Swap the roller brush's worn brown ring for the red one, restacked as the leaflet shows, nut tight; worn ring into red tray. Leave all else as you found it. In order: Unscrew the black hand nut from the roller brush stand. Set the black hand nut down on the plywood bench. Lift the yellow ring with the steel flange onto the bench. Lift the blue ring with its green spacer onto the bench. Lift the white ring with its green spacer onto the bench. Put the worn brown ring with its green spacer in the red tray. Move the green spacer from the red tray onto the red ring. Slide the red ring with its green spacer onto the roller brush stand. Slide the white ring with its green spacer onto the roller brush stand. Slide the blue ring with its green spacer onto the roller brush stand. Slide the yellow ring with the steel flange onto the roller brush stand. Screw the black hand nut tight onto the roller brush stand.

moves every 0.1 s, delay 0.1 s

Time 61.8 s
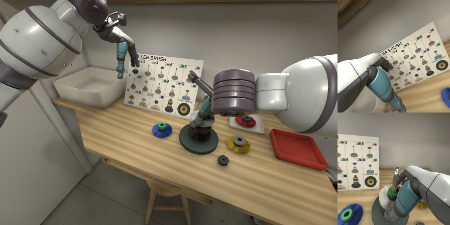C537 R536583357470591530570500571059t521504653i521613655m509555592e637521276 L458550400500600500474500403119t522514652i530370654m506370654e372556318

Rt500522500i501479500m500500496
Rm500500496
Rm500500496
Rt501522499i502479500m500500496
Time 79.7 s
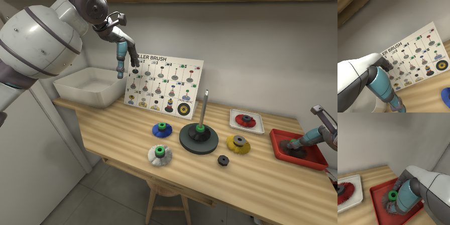C537 R629605342483591539592500540024t521525653i522586655m509554592e667535210 L458549400500600500474500403119t522514652i530370654m506370654e371556318

Rt500510500i500495500
Rt500509500i500498500
Rt501502499i501496499
Rt501505498i502490498m500500497
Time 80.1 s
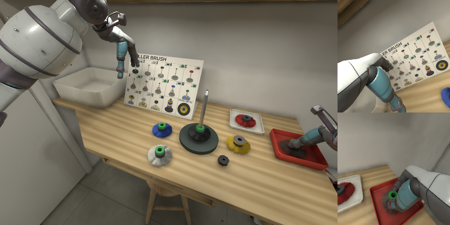C537 R629604342483591539592500540014t521533654i523582655m509554592e667535210 L458549400500600500474500403119t522514652i530370654m506370654e371556318

Rt501508497i502486496m500499496
Ri502488496
Rt501513497i501488497m500500496
R500499500m500500496
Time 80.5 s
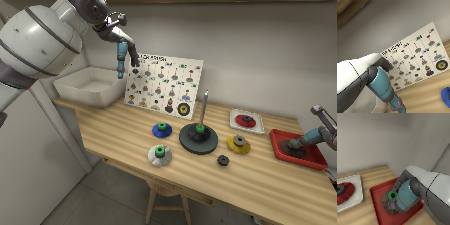C537 R629605342483591539592500540014t521531653i524578654m509553589e667535210 L458549400500600500474500403119t522514652i530370654m506370654e371556318

R500492500m500500496
R499486502i502488497m500500496
R493486508
R487490517t501509499i501492498m500500496
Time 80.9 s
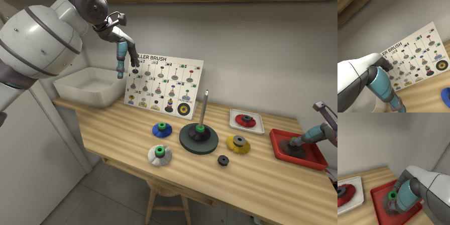C537 R629601342483591539592500540014t521532653i523579655m509554583e667535210 L458549400500600500474500403119t522514652i530370654m506370654e371556318

R478494529t501506499i500495499m500501497
R473497537
R469499542i501494499m500501500e487493555
R469500542
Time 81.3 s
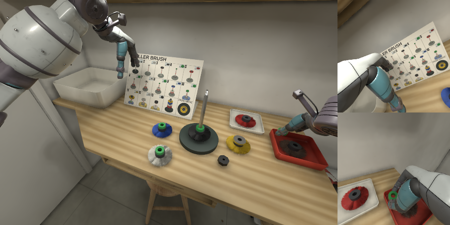C537 R619599355483591539592501540015t521532653i523579655m509555580e665533223 L458549400500600500474500403119t522514652i530370654m506370654e371556318

R469500541m500500501
R470501539t501507499i501492498
R474502534t502506499i501493498
R481505526e485499531
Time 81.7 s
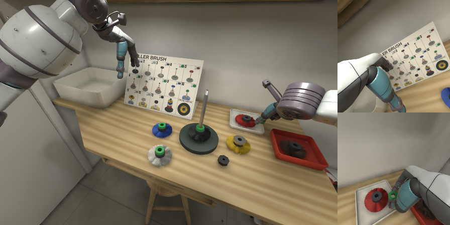C537 R607599372483591538592501540015t521532653i523579655m509555581e658532245 L458549400500600500474500403119t522514652i530370654m506370654e372556318

R490507514
R496506504
R500505499t500506499
hold
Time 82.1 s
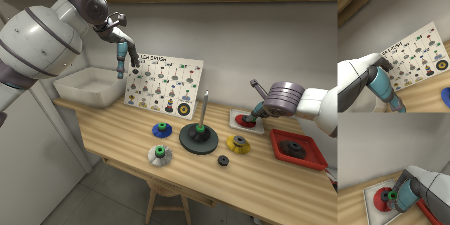C537 R603602377483591538592501540015t522532653i523579655m509555581e653532254 L458550400500600500474500403119t522514652i530370654m506370654e371556318

hold
Rm500500501
hold
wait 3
R498500508
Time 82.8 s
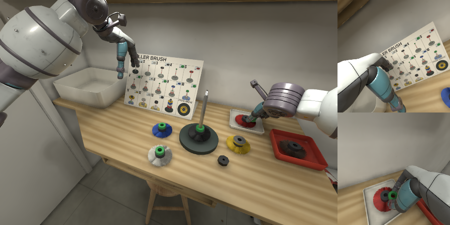C537 R603602377483591539592501540015t521531653i523579655m509555582e654533254 L458550400500600500474500403119t522514652i530370654m506370654e371556318

R496500515
R495503518
R496506516
R498507509
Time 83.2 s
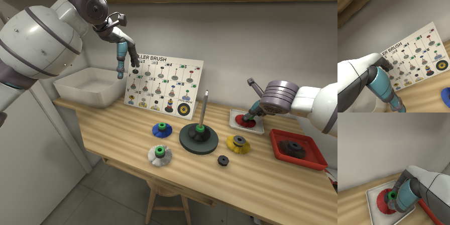C537 R602603382483591539592501540015t521531653i523579655m509555582e651533258 L458550400500600500474500403119t522514652i530370654m506370654e371556318

R499507503
hold
hold
R500501500t501507499
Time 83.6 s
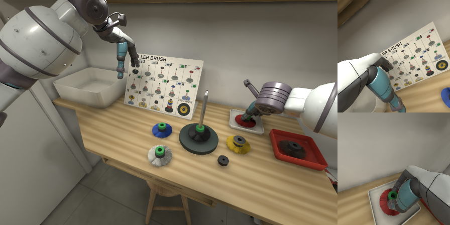C537 R601605385483591539592501540015t521531653i523579655m509555582e650534260 L458550400500600500474500403119t522514652i530370654m506370654e371556318

Rm500500499
Rt501505499i501495499
Rt500502500i500498500m500501500
Rt500499500i500501500m500500501
hold
Rt500499500i500501500
Rt500499500i500501500
Rt500497500i499503500
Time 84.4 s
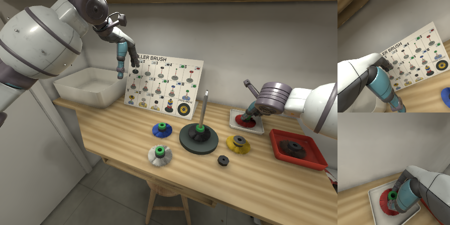C537 R601605385483591539592500540017t522530654i524580655m509555582e650535260 L458550400500600500474500403119t522514652i530370654m506370654e371556318

Rt500493499i499510499m500500503
Rt500491499i498514499m500499507
Rt500491500i498513500m500500507
Rt500491500i499510500m499500506
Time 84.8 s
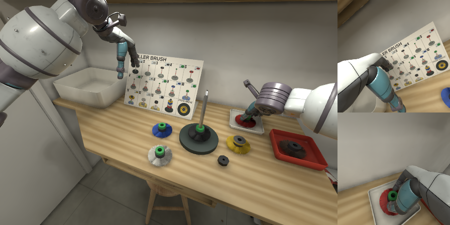C537 R601606384483591539592501540028t521524653i522589654m509554585e650535260 L458550400500600500474500403119t522514652i530370654m506370654e371556318

Rt500490500i500509500m499500504
Rt500489500i500510500m500500503
Rt500489500i500510500m500500502
Rt500489500i500511500
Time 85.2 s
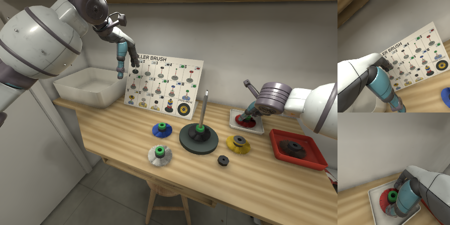C537 R601605385483591539592500540046t521512653i521603655m508554592e650535260 L458550400500600500474500403119t522514652i530370654m506370654e371556318

Rt500489500i500511500
Rt500488500i500511500
Rt500489500i500510500
Rt500494500
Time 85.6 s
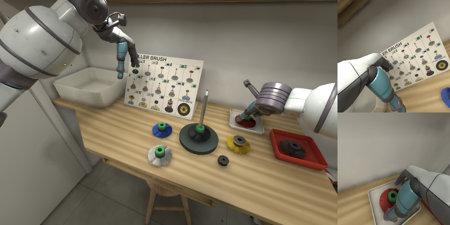C537 R601605385483591539592500540068t521498653i521617655m508554593e650535260 L458550400500600500474500403119t522514652i530370654m506370654e371556318

Rt500499500
hold
hold
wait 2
R499502499500494500500
